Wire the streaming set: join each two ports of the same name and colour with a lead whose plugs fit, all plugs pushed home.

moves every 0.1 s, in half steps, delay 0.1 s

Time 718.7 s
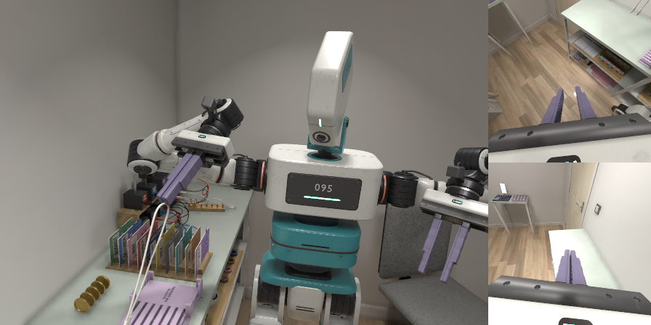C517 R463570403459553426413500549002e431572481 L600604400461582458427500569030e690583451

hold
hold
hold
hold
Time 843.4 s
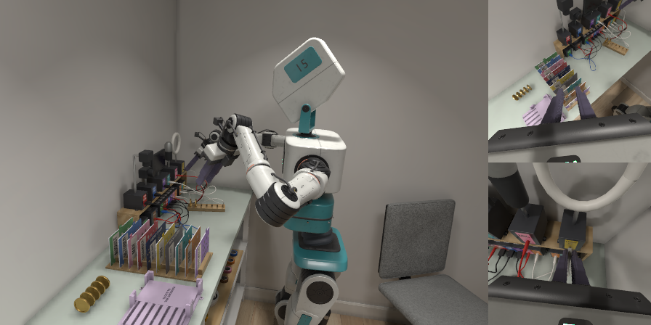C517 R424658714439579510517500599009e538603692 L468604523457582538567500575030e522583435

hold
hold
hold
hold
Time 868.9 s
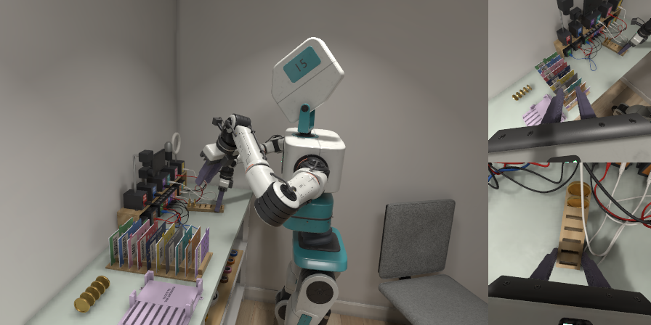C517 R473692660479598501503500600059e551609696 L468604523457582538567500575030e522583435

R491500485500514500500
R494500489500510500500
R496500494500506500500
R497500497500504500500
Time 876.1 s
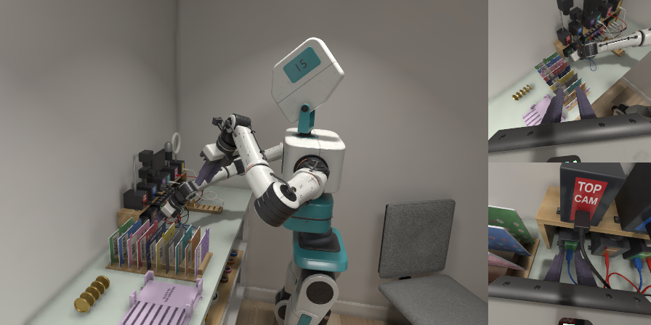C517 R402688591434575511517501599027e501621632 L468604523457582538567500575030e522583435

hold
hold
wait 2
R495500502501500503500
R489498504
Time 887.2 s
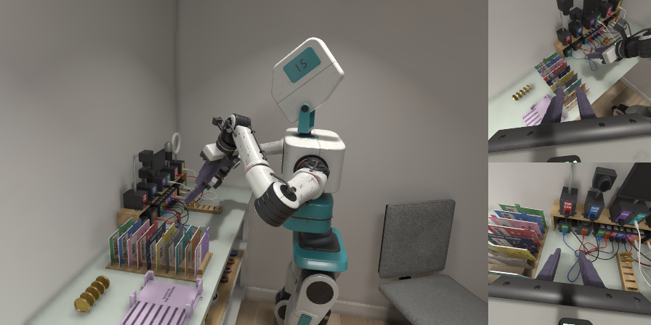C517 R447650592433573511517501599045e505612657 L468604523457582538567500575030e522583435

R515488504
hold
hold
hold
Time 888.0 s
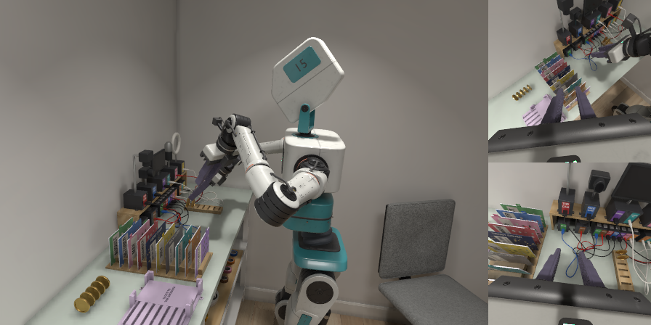C517 R450648592434574511517500599045e505611658 L468604523457582538567500575030e522583435

hold
hold
hold
hold
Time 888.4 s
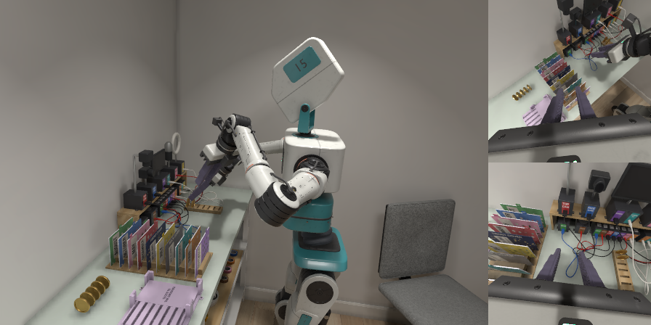C517 R450648592434574511517500599045e505611658 L468604523457582538567500575030e522583435

done
